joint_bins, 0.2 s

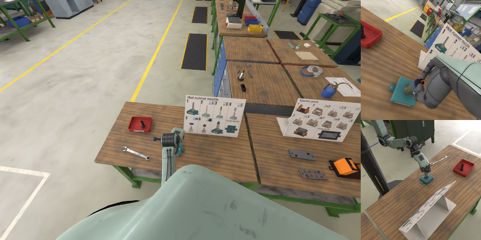R joints 61 1 110 -12 -77 19, 302 -449 122, 1 0 -100, 15 -99 0, 6, tips 22 37 128, 24 70 131, 8 54 76, -13 51 67. Torso joints 812. Base. Head -62 52. Camera 65 -67 926, 29 -54 -79, -88 -47 0

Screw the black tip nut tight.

113 133 122 94 110 186 0 128 128 128 128 128 128 128 128 128 128 128 128 128 128 128 128 128 128
